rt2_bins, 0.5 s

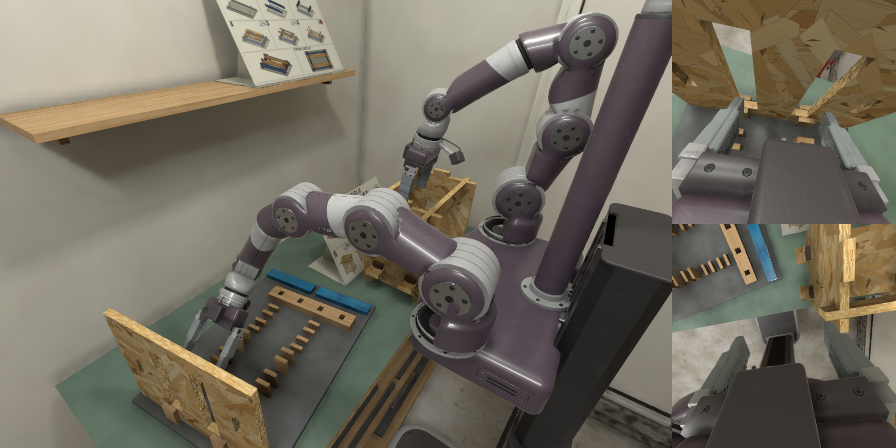R 301 -141 1282, 17 0 -99, 0 -100 0, 94. L 521 407 1008, -11 78 -62, 99 15 2, 94. Base. Camera -36 640 1678, 52 -68 -52, -80 -60 0

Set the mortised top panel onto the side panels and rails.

0 128 129 128 128 128 128 1 118 170 102 129 128 129 0 128 128 128
